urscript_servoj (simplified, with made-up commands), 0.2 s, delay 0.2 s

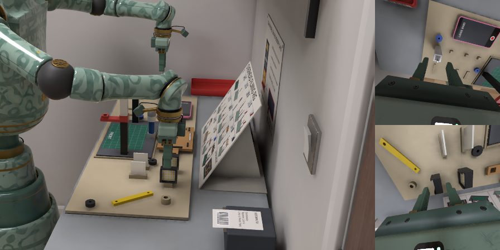R joints 76 36 -80 68 106 -98 61, 571 -277 92, 0 0 -100, 0 100 0, 42. L joints 67 61 -64 89 112 -110 -120, 492 408 151, 0 0 -100, 0 -100 0, 45. Torso joints 356. Base. Camera 655 -1549 741, -3 92 -39, 100 5 4
right: servoj([1.3273, 0.6262, -1.4024, 1.1849, 1.8427, -1.7115, 1.0717])
right: rq_move(158)
left: servoj([1.1775, 1.0605, -1.1126, 1.5452, 1.9538, -1.9213, -2.0928])
left: rq_move(151)
set_torso([0.356])
set_base([0.000, 0.000, 0.0000])

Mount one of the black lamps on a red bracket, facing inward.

left: servoj([1.0610, 1.0135, -1.1071, 1.4722, 1.8175, -1.7713, -2.1974])
set_base([0.000, 0.000, 0.0001])
